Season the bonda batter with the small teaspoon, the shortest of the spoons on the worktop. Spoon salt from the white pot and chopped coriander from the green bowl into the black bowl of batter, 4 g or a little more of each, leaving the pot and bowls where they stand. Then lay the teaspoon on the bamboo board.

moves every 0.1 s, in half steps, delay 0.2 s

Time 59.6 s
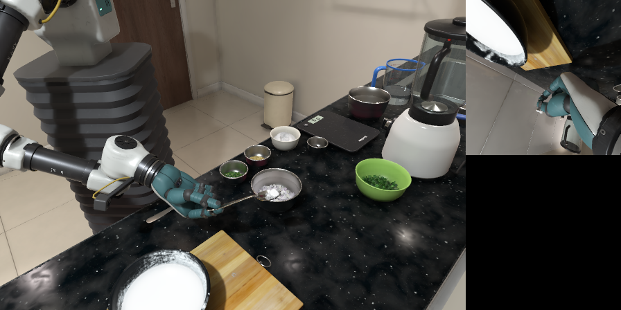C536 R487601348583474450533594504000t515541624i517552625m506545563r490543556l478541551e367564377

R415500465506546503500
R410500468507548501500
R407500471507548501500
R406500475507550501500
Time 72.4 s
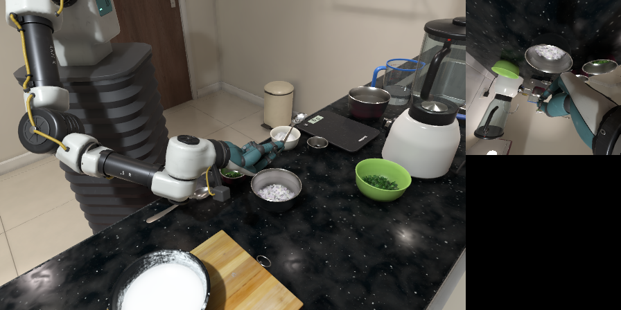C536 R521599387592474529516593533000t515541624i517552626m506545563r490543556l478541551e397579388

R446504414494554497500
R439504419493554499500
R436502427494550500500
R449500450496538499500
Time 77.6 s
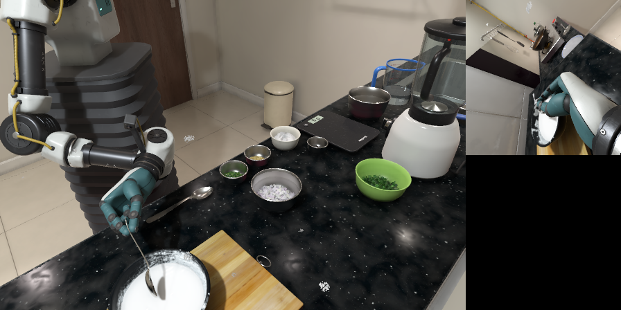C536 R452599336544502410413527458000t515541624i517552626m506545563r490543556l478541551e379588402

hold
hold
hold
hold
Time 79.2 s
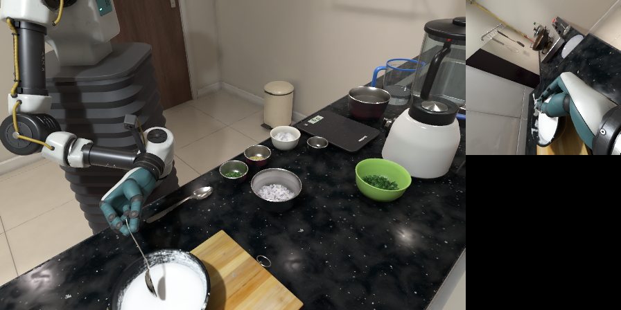C536 R452599336544502410413527458000t515540624i517551625m506545563r490543556l478541551e379588402

hold
hold
hold
R535482516507500487500i504478489
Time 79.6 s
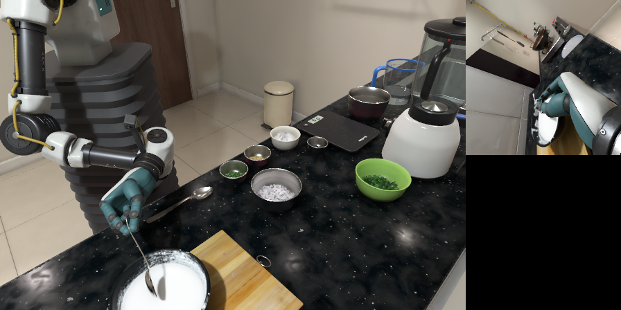C536 R452599336544502410413527458000t515540624i517551625m506545563r490543556l478541551e379588402

R572466531516500474500
R606460544523502464500
R618466549524502462500
R625468553525500464500
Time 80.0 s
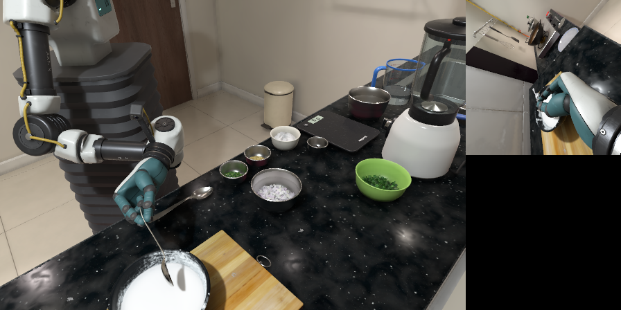C536 R464594341544504410418543462000t515540624i517551625m506545563r490543556l478541551e390591406

R625466556526498466500
R621466558526496469500
R618466558526496475500
R617464559526494481500
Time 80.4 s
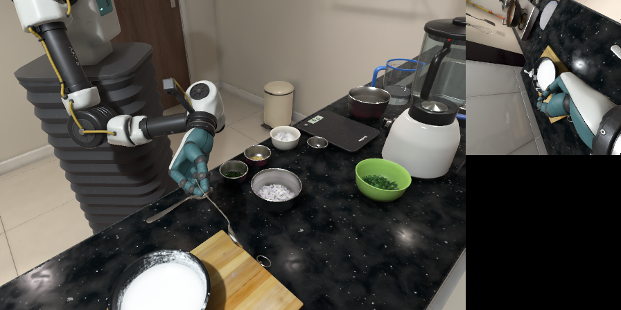C536 R489588352546509412432567472000t515540624i517551625m506545563r490543556l478541551e415591418

R616464561526492483500
R616466564525488488500t505521491
R614468562525486491500
R613470564527484495500
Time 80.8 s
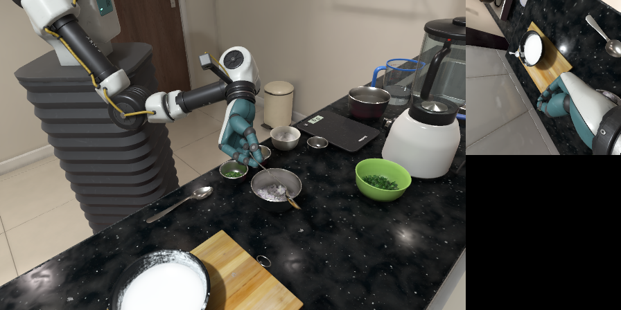C536 R514582364552519417442579482000t515540624i517551625m506545563r490543556l478541551e437583429

R613472564528482499500
R614474565530478500500
R611474565531476502500
R604476561534476502500
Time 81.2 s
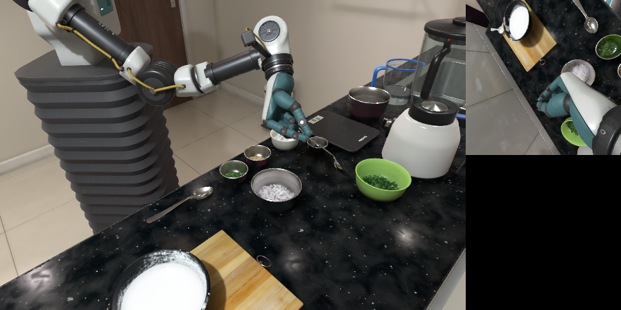C536 R538578377561534429444583491000t515540624i517551625m506545563r490543556l478541551e454568435

R596476559535476500500
R583474552535478497500
R567472543534480496500
R536480525521488498500
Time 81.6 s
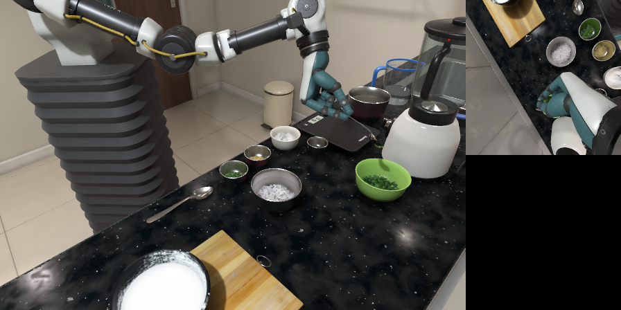C536 R558574390571548449445583502000t515540624i517551625m506545563r490543556l478541551e467548436

hold
R497498503
hold
R497496500501500499500
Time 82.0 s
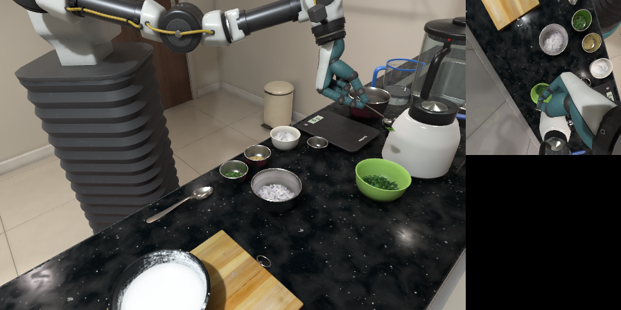C536 R564572393574552457445583507000t515540624i517551625m506545563r490543556l478541551e470541436

hold
hold
hold
hold
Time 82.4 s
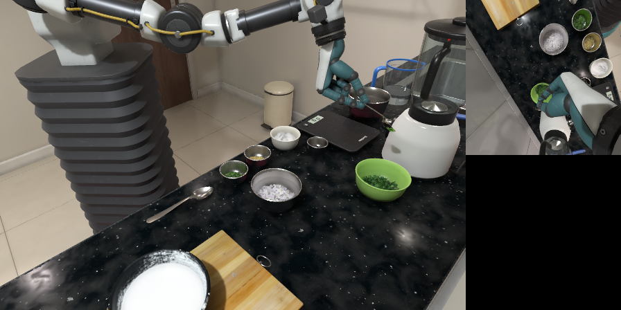C536 R564572393574552458445583508000t515540624i517551625m506545563r490543556l478541551e470541435

hold
R494496503
hold
hold
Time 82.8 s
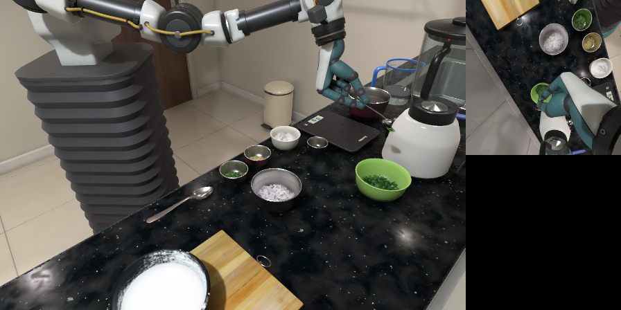C536 R564572393574552458445583508000t515540624i517551625m506545563r490543556l478541551e470541435

hold
R497498503
R497510503e501510499
R497526503e501528499
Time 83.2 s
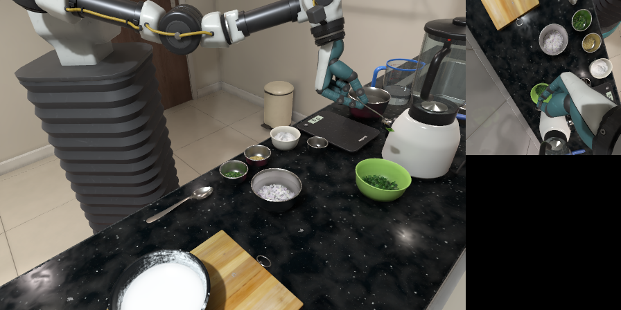C536 R563572393574552458445583508000t515540624i517551625m506545563r490543556l478541551e469542435

R497546503t506522491e501546499
R497554503e501552499
R499546501e501548499
R497538503e503546500
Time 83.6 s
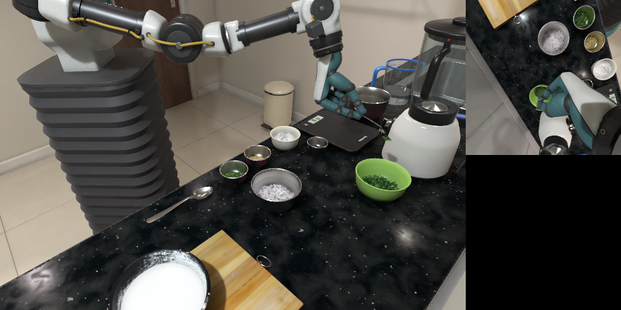C536 R563582393574552458445583508000t516540624i517551625m506545563r490543556l478541551e469550435

R497534503e504546498
R497538503e504548498
R497540503e504550498
R496538502e504550498
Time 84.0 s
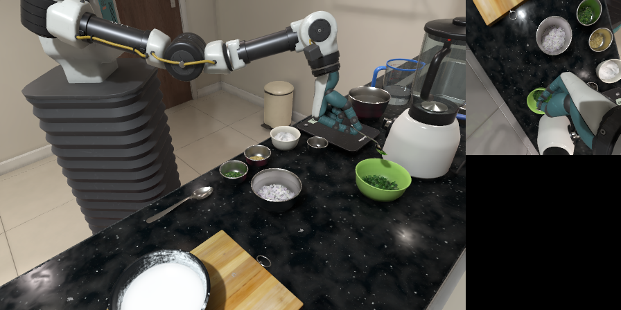C536 R563591393574552458445583508000t516540624i517551625m506545563r490543556l478541551e470560435

R496534502e504548498
R499526501e504544498
R497518503e507538498
R497502503
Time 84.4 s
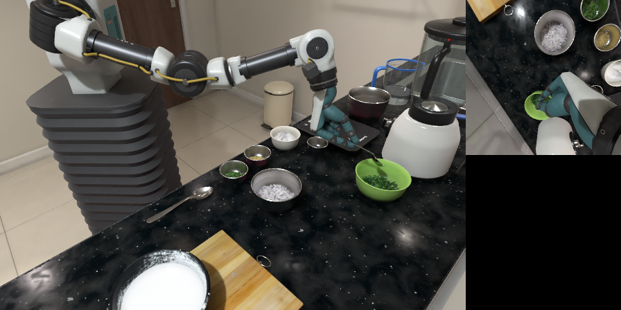C536 R563600393574552458445583508000t516540624i517551625m506545563r490543556l478541551e470571435

hold
hold
hold
hold
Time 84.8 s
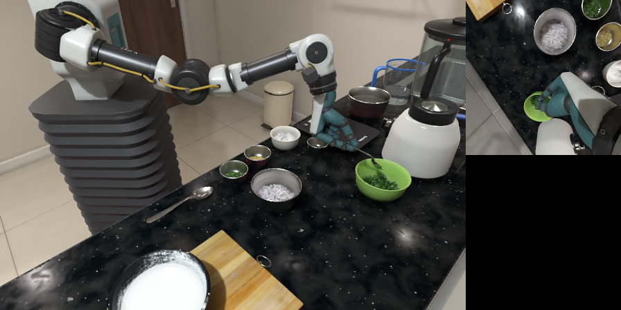C536 R563599393574552458446584508000t516540624i517551625m506545563r490543556l478541551e471573435

R496532499499500501500
R493562496
R490570496497500503500
R494548497
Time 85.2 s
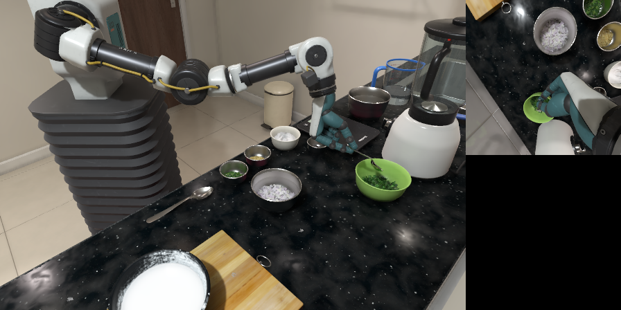C536 R563606393574553457445583507000t516540624i517551625m506545563r490543556l478541551e470576435

R496534502
R500528503
R503524503
R507522504501500496500
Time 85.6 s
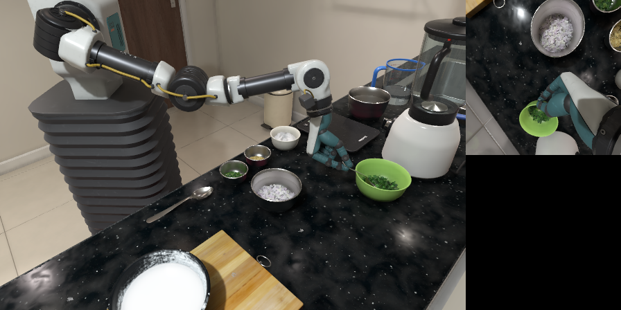C536 R562614392573553457444583506000t516540624i517551625m506545563r490543556l478541551e468578435

R510520504503500491500
R512520505501498487500
R516516504501498484500
R514516505502500483500
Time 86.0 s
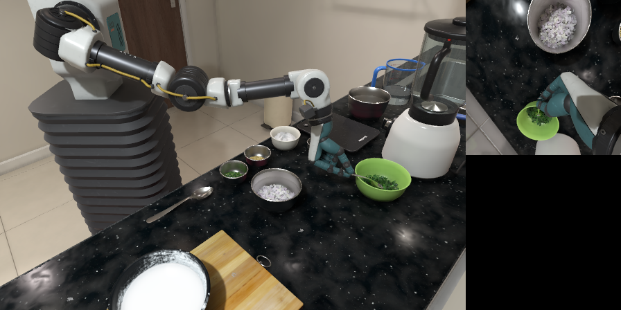C536 R565619392576549458449585507000t517540624i517551625m506545563r490543556l478541551e468579435

R507514504503500476500
R496516502503500470500
R484516499504500466500
R482514499504500463500
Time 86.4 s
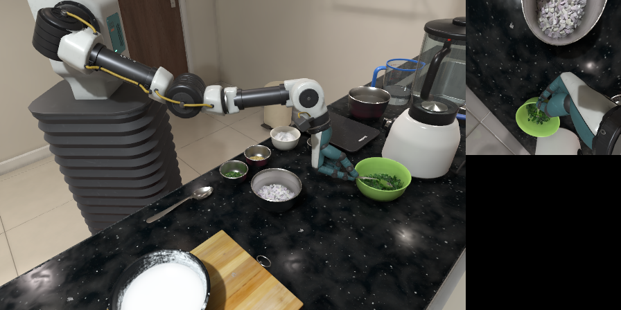C536 R567622393583537458463592509000t517540624i517551625m506545563r490543556l478541551e463587435

R482516499504500463500
R484514499504500463500
R489504500504500463500t503522491
R494492503504498463500
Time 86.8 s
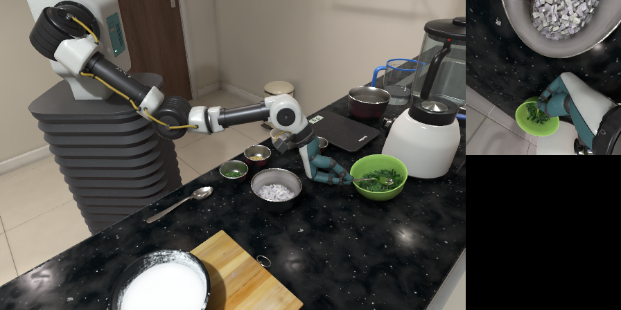C536 R565625392590517459487598512000t517540624i517551625m506545563r490543556l478541551e452601434

R497484503503498462500
R496478502501500463500
R490462505500504467500
R489444509499508472500
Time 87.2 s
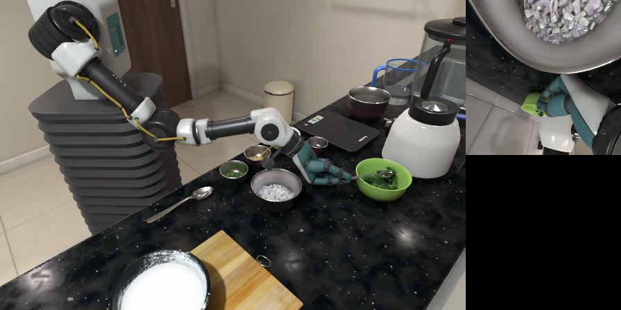C536 R564623392591495460512598515000t516540624i517551625m506545563r490543556l478541551e444608433

R492456509498506482500
hold
hold
hold
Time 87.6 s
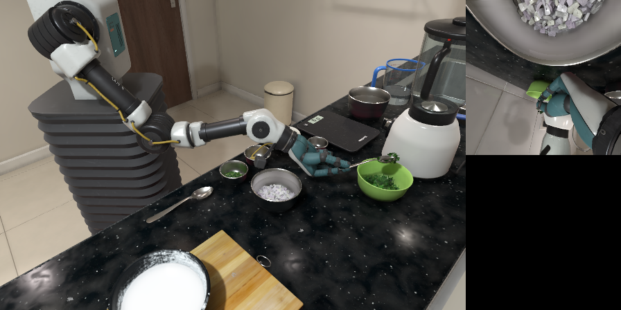C536 R563615393588483457526596514000t516540624i518551625m506545563r490543556l478541551e441611435

hold
hold
R499494501
hold
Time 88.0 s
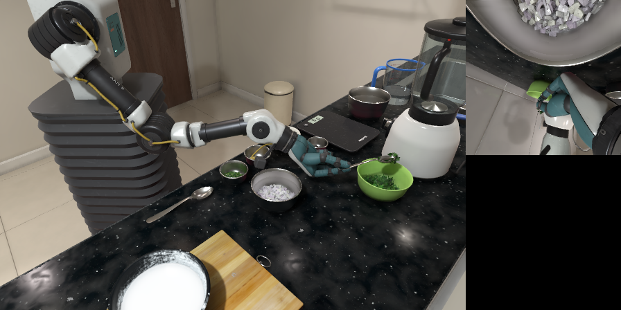C536 R563615393588483457526596514000t516540624i518551625m506545563r490543556l478541551e441611435

hold
R499498501
Rt504523490i504479490
hold
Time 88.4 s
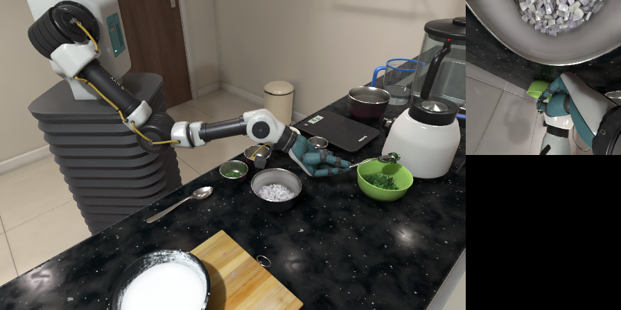C536 R563615393588483457525596514000t516540624i518551625m506545563r490543556l478541551e441611435

hold
hold
hold
hold
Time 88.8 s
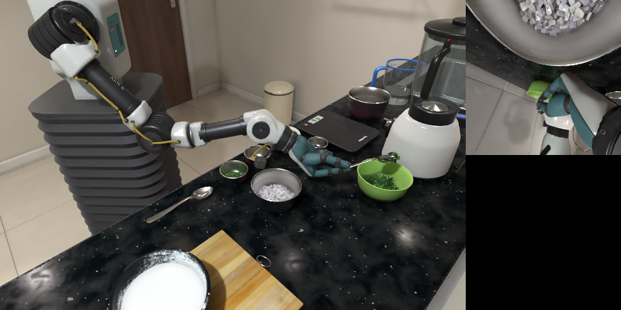C536 R563615393588483457526596514000t516540624i517551625m506545563r490543556l478541551e441611435

hold
hold
hold
hold
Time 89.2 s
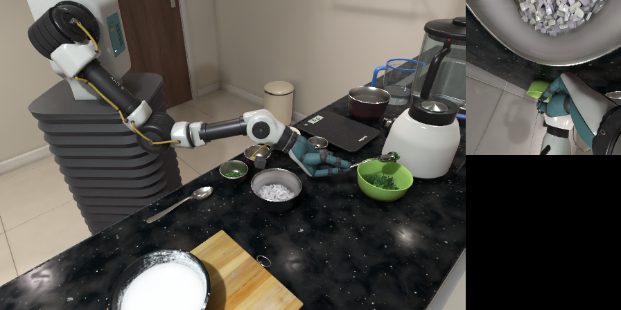C536 R563615393588483457526596514000t516540624i517551625m506545563r490543556l478541551e441611435

hold
R497480500498500523500
R497466500496500545500
R499454501497498557500
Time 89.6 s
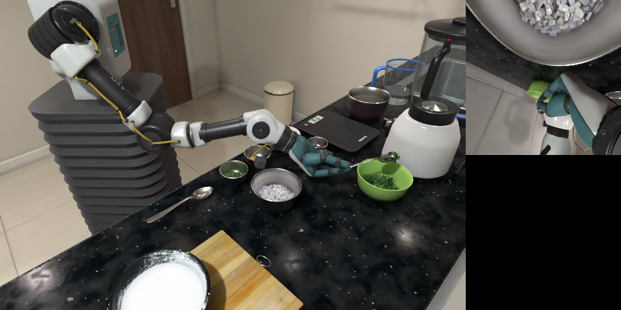C536 R563615393589487457521597513000t516540624i517551625m506545563r490543556l478541551e442610435

R497458500497498562500
R500456497495498564500
R500456497495498564500
R501458499495500561500
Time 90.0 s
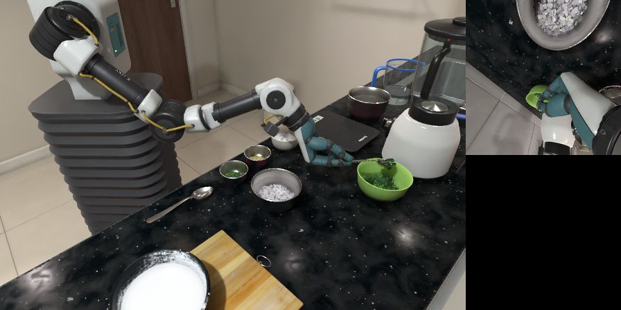C536 R563608392588522458480597510000t516540624i517551625m506545563r490543556l478541551e456597434

R500460500496500554500
R499472501497500535500
hold
hold
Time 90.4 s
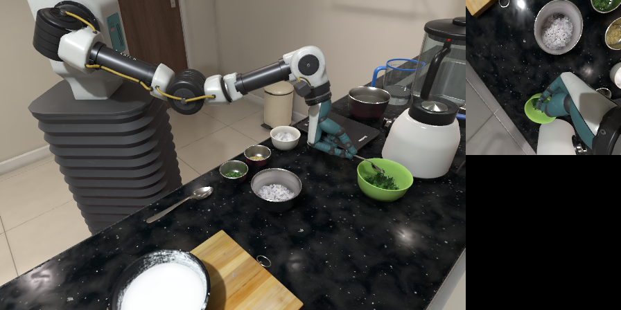C536 R563602392575551457447584507000t516540624i517551625m506545563r490543556l478541551e469576435

hold
R497496503
hold
hold
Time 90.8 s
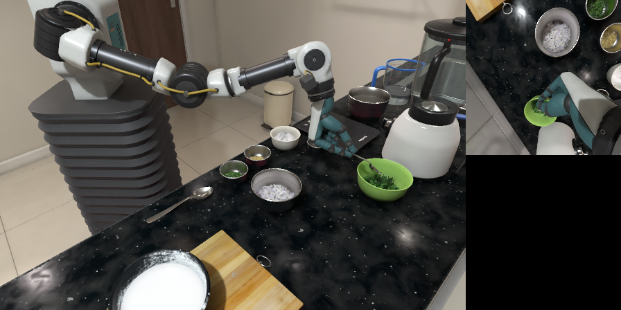C536 R562602392574552457446584507000t516540624i517551625m506545563r490543556l478541551e470576435

Rt503523490i504479490
hold
hold
hold
